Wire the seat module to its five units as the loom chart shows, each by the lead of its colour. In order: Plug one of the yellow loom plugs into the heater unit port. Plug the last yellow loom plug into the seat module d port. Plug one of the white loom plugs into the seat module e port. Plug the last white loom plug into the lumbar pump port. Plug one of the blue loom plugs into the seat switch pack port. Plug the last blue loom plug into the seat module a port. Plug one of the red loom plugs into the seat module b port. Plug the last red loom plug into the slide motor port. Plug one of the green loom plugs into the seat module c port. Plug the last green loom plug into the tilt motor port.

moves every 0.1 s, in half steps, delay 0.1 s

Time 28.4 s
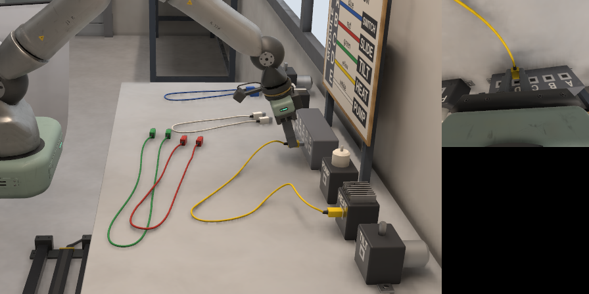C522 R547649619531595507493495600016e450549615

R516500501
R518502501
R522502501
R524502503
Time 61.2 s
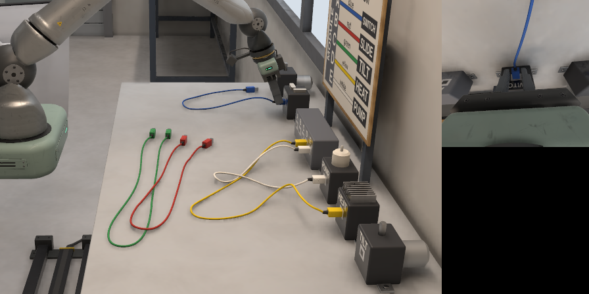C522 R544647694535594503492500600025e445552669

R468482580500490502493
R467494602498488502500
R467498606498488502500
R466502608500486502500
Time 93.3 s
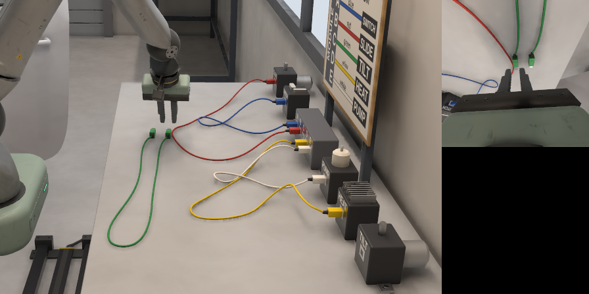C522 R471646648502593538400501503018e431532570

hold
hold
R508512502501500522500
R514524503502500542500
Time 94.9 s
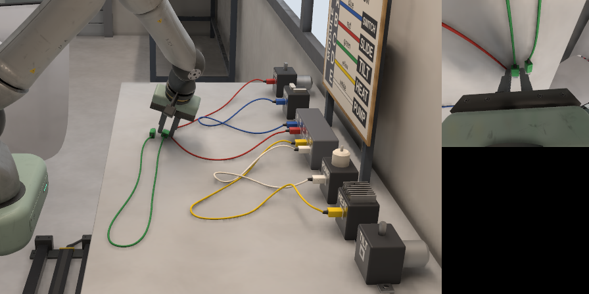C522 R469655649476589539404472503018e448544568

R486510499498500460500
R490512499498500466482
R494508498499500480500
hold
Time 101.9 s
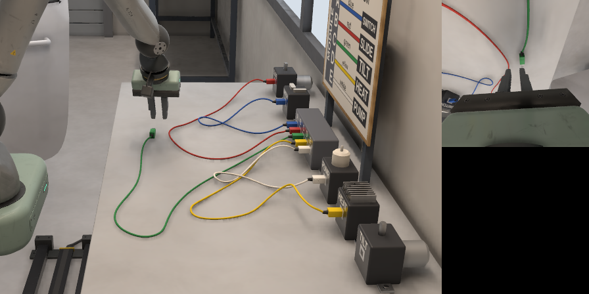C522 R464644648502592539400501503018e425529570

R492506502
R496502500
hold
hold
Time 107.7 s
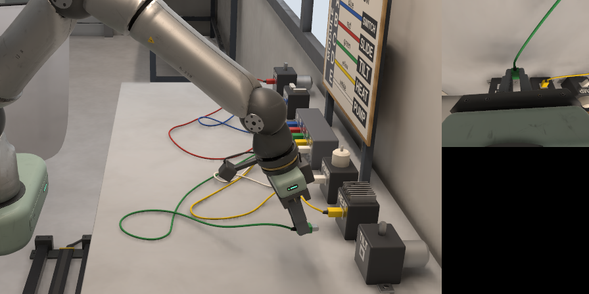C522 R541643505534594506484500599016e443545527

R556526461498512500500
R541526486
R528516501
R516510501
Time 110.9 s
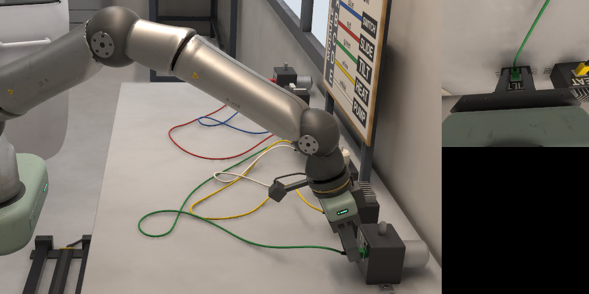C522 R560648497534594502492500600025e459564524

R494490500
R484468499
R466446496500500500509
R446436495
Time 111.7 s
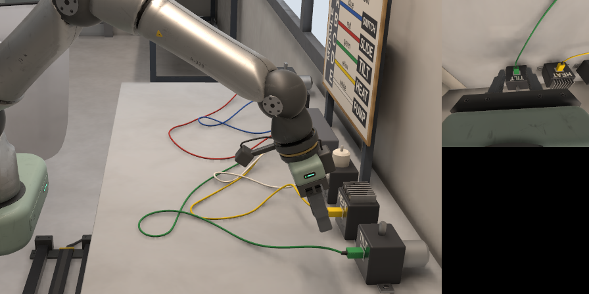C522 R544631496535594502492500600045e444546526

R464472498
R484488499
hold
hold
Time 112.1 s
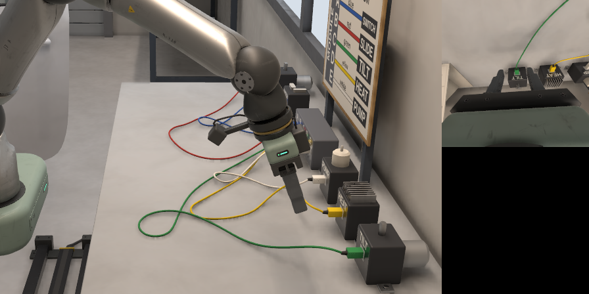C522 R535623496534594502492500600050e436539528

hold
hold
hold
hold
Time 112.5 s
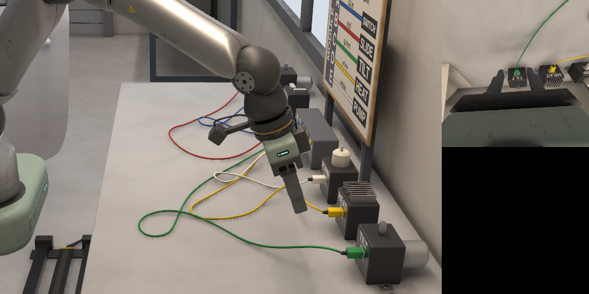C522 R535624496534594502492500600050e437539528

hold
hold
hold
hold
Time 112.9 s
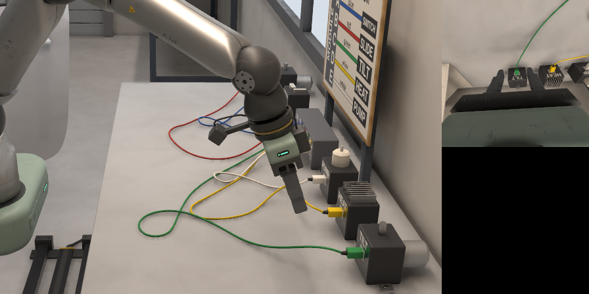C522 R535624496534594502492500600050e437539528

done
